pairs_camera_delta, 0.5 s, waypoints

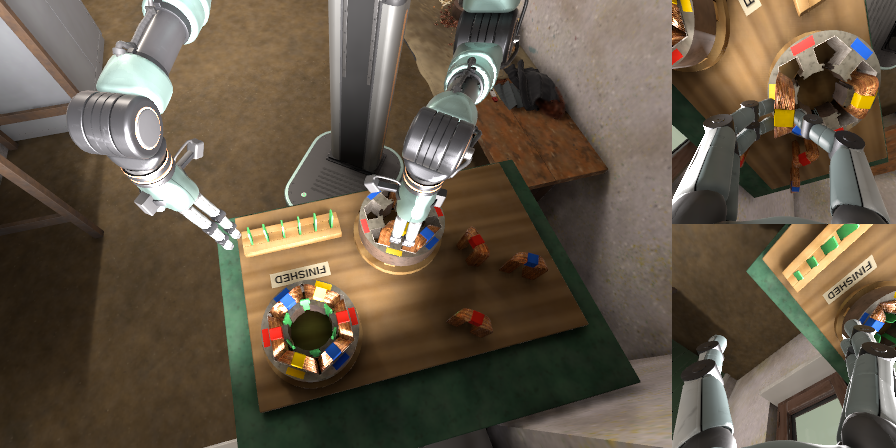R -243 -5 604, 0 45 89, 91 38 -19, 126, tips 0 -75 146, 12 74 147, -12 74 147. L 125 6 655, -1 47 88, 28 -84 46, 16, tips 0 17 145, 12 -16 147, -12 -16 146. Base. Camera 756, 0 -45 -89

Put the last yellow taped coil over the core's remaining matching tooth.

R: position x=+0 y=+0 z=+0 rotation rx=+0.0 ry=-0.1 rz=+0.0 index index_x=+0 index_y=+0 index_z=+0 middle middle_x=+0 middle_y=+0 middle_z=+0 | L: position x=+0 y=+12 z=+23 rotation rx=+0.6 ry=+0.1 rz=-0.6 grip=-14 thumb thumb_x=+0 thumb_y=-10 thumb_z=-4 index index_x=+0 index_y=+8 index_z=-3 middle middle_x=+0 middle_y=+8 middle_z=-3 | base forward=+0 left=+0 turn_left=+0.0
